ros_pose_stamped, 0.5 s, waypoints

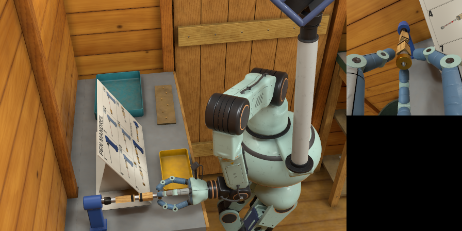R 378 252 125, 100 0 0, 1 -62 -78, 33, tips 0 -25 146, 21 12 146, -21 12 146. Base. Camera 406 1198 1219, -6 -77 -63, -99 10 -3
pose: {position: {x: 0.3776, y: 0.2520, z: 0.1255}, orientation: {x: -0.637, y: 0.305, z: -0.637, w: 0.309}}
gripper: {position: 0.0331}
thumb: {thumb_x: 0.0000, thumb_y: -0.0246, thumb_z: 0.1463}
index: {index_x: 0.0213, index_y: 0.0121, index_z: 0.1461}
middle: {middle_x: -0.0214, middle_y: 0.0121, middle_z: 0.1463}
base: {forward: 0.0000, left: 0.0000, turn_left: 0.000}

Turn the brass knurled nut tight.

pose: {position: {x: 0.3784, y: 0.2512, z: 0.1257}, orientation: {x: -0.700, y: -0.098, z: -0.701, w: -0.094}}
thumb: {thumb_x: 0.0000, thumb_y: -0.0243, thumb_z: 0.1463}
index: {index_x: 0.0217, index_y: 0.0121, index_z: 0.1460}
middle: {middle_x: -0.0216, middle_y: 0.0119, middle_z: 0.1464}
base: {forward: 0.0000, left: -0.0001, turn_left: 0.000}
